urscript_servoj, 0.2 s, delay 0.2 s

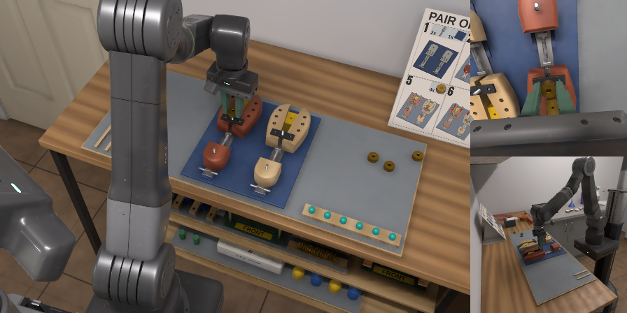R joints -4 34 87 0 59 -167, 547 -33 96, 0 0 -100, 15 99 0, 22. Torso joints 453. Base. Camera -282 -285 993, 60 18 -78, 28 -96 0
servoj([-0.0684, 0.5933, 1.5167, -0.0051, 1.0311, -2.9190])
rq_move(203)
set_torso([0.453])
set_base([0.000, 0.000, 0.0000])

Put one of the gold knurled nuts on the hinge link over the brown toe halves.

servoj([-0.0697, 0.6087, 1.5274, -0.0052, 1.0047, -2.9174])
rq_move(254)
